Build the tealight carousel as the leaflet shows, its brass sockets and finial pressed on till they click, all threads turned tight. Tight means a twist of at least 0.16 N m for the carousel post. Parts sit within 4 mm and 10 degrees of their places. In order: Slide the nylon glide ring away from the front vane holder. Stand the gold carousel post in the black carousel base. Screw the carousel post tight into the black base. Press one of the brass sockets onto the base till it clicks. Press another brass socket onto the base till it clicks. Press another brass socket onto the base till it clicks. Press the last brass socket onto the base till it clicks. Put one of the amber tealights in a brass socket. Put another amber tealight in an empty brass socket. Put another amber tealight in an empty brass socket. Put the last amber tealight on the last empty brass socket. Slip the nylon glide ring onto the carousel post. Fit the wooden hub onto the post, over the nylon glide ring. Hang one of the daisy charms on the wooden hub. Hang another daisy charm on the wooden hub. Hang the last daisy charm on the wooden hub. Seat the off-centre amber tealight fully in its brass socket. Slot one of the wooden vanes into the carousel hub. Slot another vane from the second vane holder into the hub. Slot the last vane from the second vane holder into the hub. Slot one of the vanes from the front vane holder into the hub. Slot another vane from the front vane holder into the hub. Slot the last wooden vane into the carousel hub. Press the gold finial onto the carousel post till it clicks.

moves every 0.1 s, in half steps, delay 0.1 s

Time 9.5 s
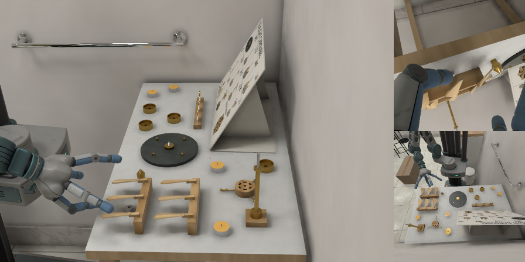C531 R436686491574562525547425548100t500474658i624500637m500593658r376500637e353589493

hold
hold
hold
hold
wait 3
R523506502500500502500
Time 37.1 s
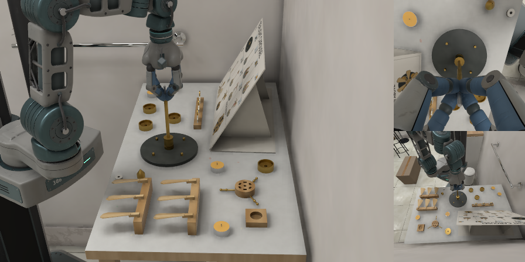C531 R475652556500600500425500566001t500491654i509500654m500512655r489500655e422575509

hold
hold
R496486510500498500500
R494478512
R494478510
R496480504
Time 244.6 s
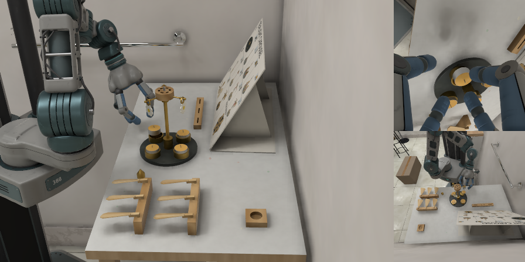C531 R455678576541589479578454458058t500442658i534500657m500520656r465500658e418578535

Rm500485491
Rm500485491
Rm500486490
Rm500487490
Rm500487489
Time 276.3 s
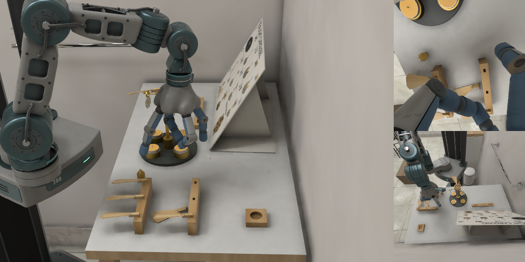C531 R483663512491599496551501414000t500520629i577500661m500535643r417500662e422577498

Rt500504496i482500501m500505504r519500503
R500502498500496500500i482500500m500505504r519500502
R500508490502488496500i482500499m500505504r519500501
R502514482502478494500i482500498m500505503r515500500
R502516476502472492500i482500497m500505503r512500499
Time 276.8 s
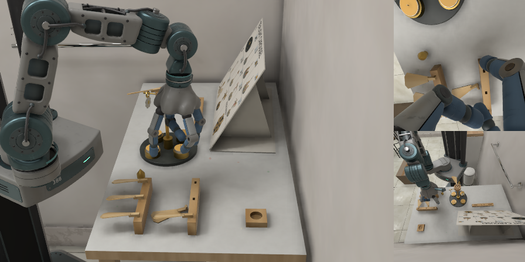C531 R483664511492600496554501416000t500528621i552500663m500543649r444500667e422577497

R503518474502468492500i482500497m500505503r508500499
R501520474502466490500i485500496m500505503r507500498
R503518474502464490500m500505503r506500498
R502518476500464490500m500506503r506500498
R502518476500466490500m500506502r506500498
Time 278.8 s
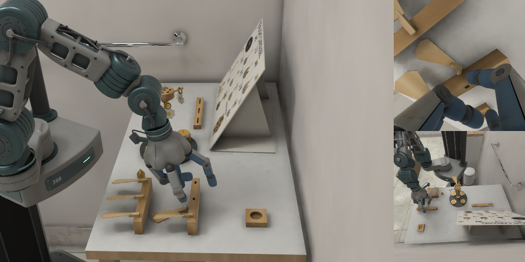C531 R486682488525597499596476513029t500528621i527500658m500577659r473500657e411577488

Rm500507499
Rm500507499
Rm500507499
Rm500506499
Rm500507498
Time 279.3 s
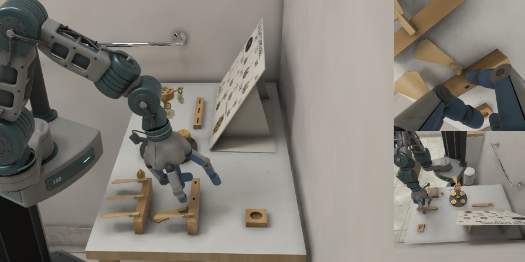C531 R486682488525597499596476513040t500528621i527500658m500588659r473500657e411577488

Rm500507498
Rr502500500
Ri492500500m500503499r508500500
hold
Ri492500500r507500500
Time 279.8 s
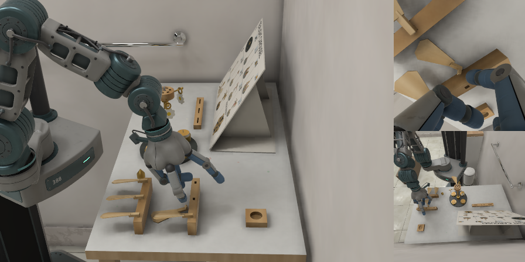C531 R486682488525597499596476513048t500528621i526500658m500596656r475500657e411577488

hold
hold
hold
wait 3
R500520500
R500538500
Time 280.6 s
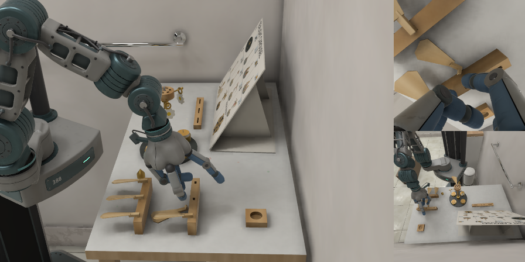C531 R486682488525597499596476513048t500528621i518500658m500596656r482500657e411577488

R500544500500502500500
R500536500
R500528500
R500522500
R498522500
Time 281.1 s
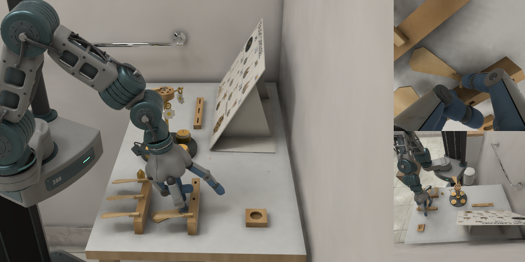C531 R487691488524597499596476512048t500528621i518500658m500596656r482500657e417579488

R500518500
R500512500
hold
Ri502500501
Ri503500501
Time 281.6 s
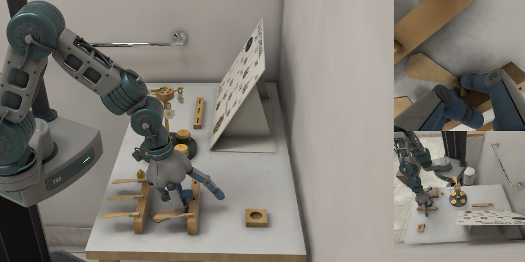C531 R486695488525597499596476512048t500528621i517500657m500596656r482500657e420580488

Ri504500501
Ri493500500r507500500
hold
Rr507500500
Ri493500499r504500500
Ri493500499r504500500
Ri493500499r506500499
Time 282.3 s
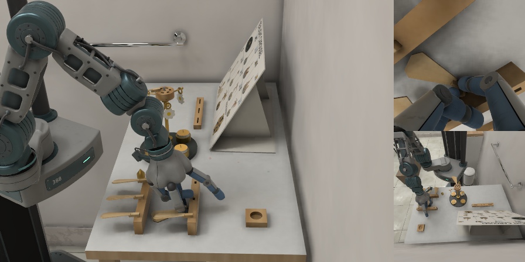C531 R487695488525597499596476512048t500528621i511500657m500596656r488500658e420580488

Ri493500499r508500498
Rr510500496
Ri494500497r512500494
Ri494500496r510500494
Ri498500497r508500495
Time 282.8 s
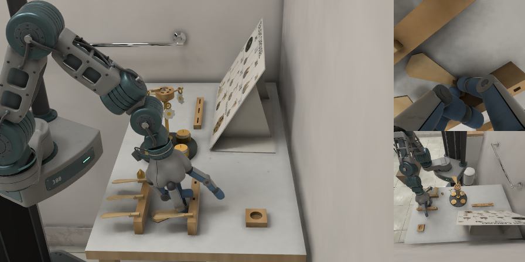C531 R486694488525597499596476512048t500528621i509500659m500596656r489500659e419580488

Ri500500498r506500496
Ri500500498r504500496
R500502500
R500490500
R500474500i497500500r497500502
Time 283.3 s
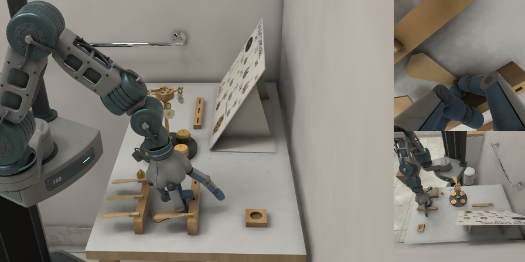C531 R486694488524597499596476512048t500528621i512500657m500596656r493500655e419580488

R500458500
R500452500
R500452500i499500500r499500501
R500470500
hold
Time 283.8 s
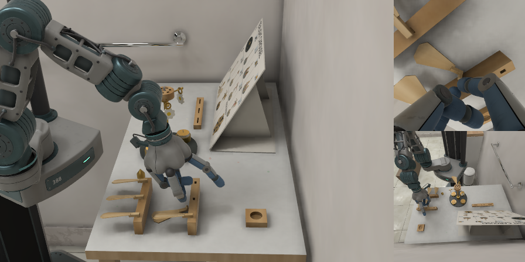C531 R486684488525597499596476512048t500528621i509500657m500596656r490500657e413577488

hold
R500492500
R500482500
R500486500
hold
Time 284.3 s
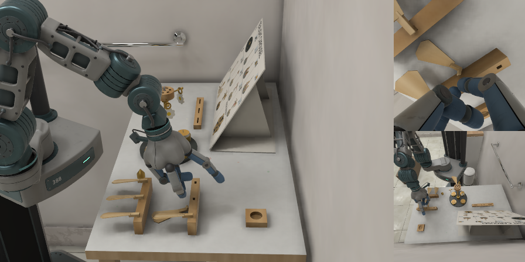C531 R486681488525597499596476512048t500528621i509500657m500596656r490500657e411577488

hold
R490504498500490506500
R482510494500478512500
R478514492500474514500
R478516492502476512500
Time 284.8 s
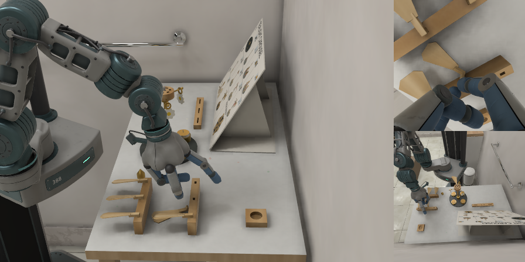C531 R484682487519598501596481522048t500528621i509500657m500596656r490500657e412577488

R484522494502482508500
R490530496500490506500
R496540498
R500544500
R500538500
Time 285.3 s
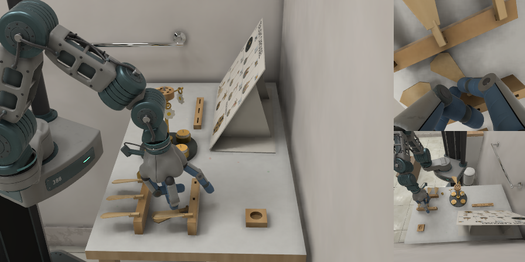C531 R481690486513599503594487532048t500528621i509500657m500596656r490500657e416579487

R500526500
R500512500
Ri502500501
hold
Ri503500502r500500501
Ri504500502
R498506504500504500500i505500503
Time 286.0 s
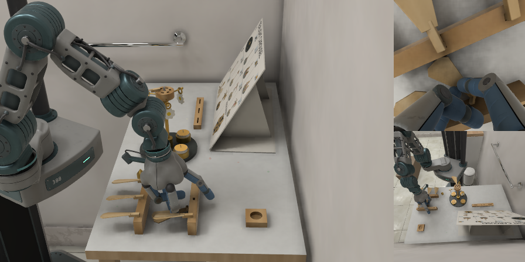C531 R481694486514599503594486532048t500528621i509500657m500596656r491500657e419580486

R494506512500510500500r499500501
R492506522500516500500
R491506528502522500500
R491506528502524500500i499500499r499500500
R491506528502524502500i497500498r500500499
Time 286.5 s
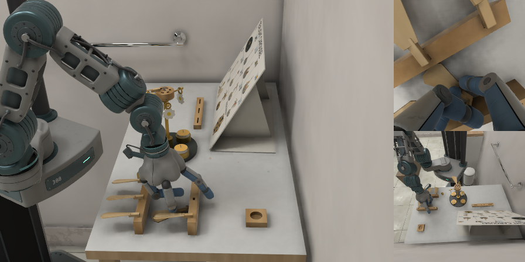C531 R480694489515599501597485519048t500528621i513500660m500596656r490500658e418579488

R494506522500520502500
R498504512
hold
hold
R500500508500510500500r500500501
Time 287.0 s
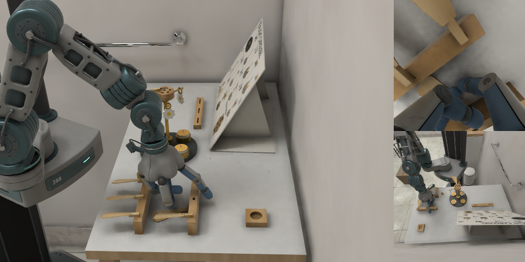C531 R479695493514599499599486509048t500528621i510500657m500596656r491500657e419579490

R502498518500518500500
R502498520500518500500
R500500514500514500500
R500500508500508500500
hold
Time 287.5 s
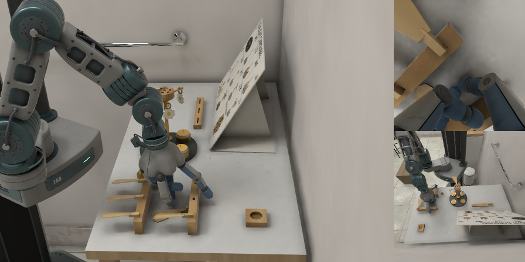C531 R479694496514599498599486496048t500528621i510500657m500596656r490500658e419579492

hold
hold
R502480496
R506460492500498498500
R516462478500492496500
R527478467500486494500
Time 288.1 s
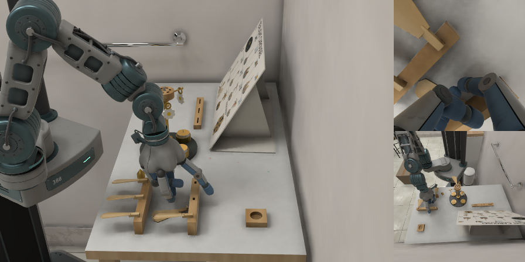C531 R480690496515599498599485496048t500528621i510500657m500596656r490500658e417577492

R535488459502484492500
R531490461500484492500
R518492476500490494500
R508496492
hold
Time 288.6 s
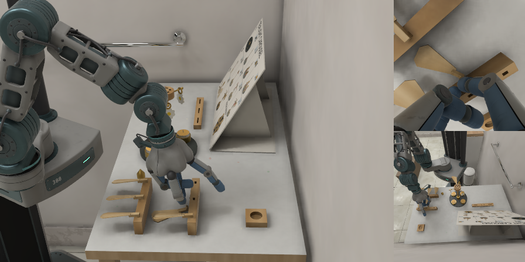C531 R487686487520598500598480508048t500528621i510500657m500596656r490500658e416578488

R500500500
hold
Ri507500500r493500500
hold
Ri507500500r493500500
Ri506500500r494500500
hold
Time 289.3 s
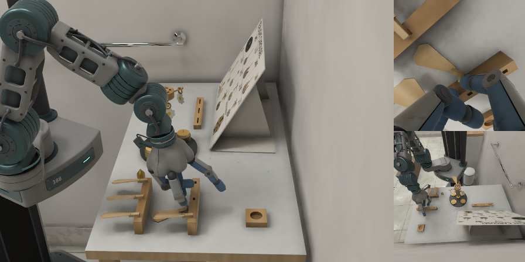C531 R487686487521598500598479508048t500528621i515500657m500596656r485500658e416578488

Ri503500500
hold
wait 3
Rm500515492
Rm500516491
Rm500515491
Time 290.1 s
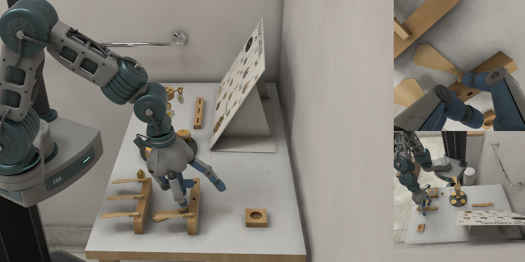C531 R487686487521598500598479508050t500528621i520500657m500598655r481500658e416578488

Rm500511493
hold
Rm500504497
Rm500503497
Rm500503497
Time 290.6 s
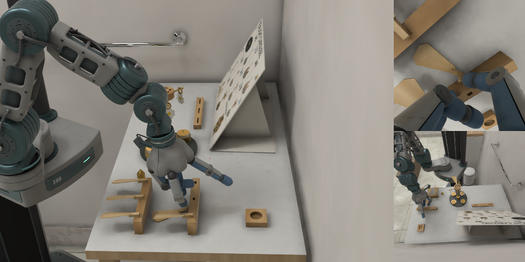C531 R487686487521598500598479508069t500528621i520500657m500616645r481500658e416578488

Rm500500499
Rm500499501
hold
hold
R500510500494506498500
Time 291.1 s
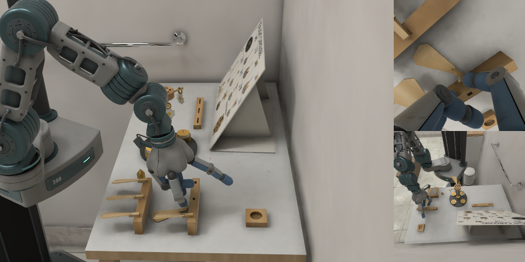C531 R487686487521598500598479508069t500528621i520500657m500617644r481500658e416578488

R502518500490514498500
R502522502490516498500
R500520500492512498500
R500522500496506498500
R500522500498502498500
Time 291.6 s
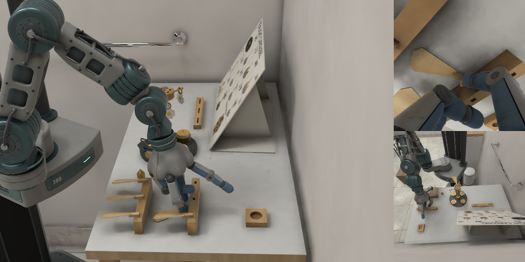C531 R487691487522597492598478500069t500528621i520500657m500617644r481500658e419578491

R498518502500498498500
R496512506502494498500
R494506510506488496500
R494504514510482496500
R492502514510476498500
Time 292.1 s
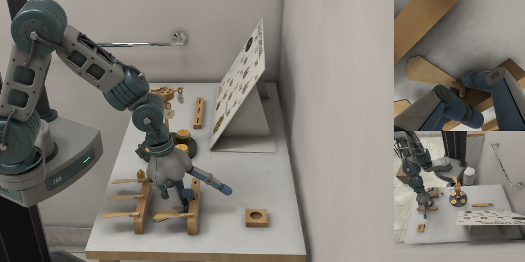C531 R486694489525597495597475505069t500528621i520500657m500617644r481500658e421579491

R494500512508474500500
R494500510504472504500
R494500510502472506500
R494500510500472506500
R494500512500472504500
